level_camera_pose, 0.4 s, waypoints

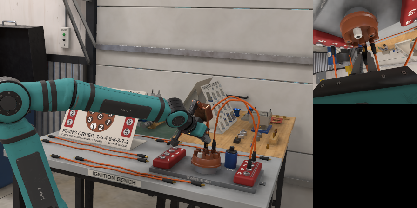R 213 389 1371, 61 57 55, -67 0 75, 14. Base. Camera 539, 1 18 98, 100 -5 0
R553597593561557555433500575014 B500500500

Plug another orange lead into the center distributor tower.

R553599593563554555434500575000
